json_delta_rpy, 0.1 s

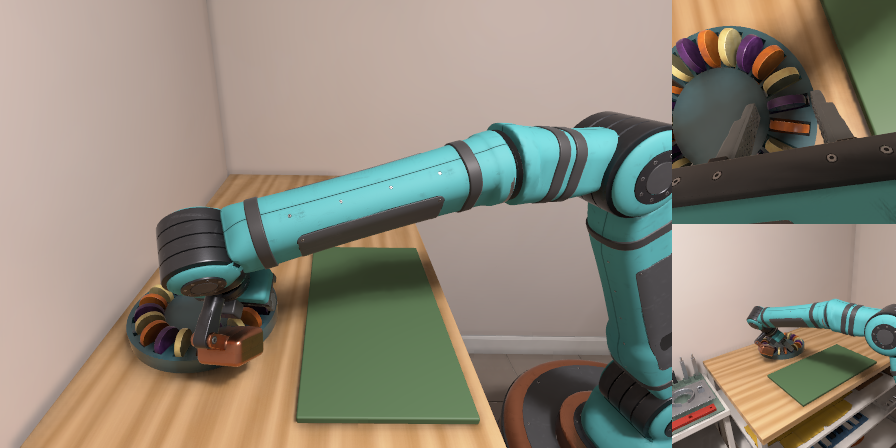R 868 6 55, -10 -60 -79, -99 17 0, 57. Base. Camera 757 515 455, -5 -89 -45, -100 5 1

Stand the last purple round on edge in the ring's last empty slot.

{"arm": {"position": {"x": 3.9, "y": -0.9, "z": 13.6}, "rotation": {"roll": 3.3, "pitch": -0.6, "yaw": 0.0}}}
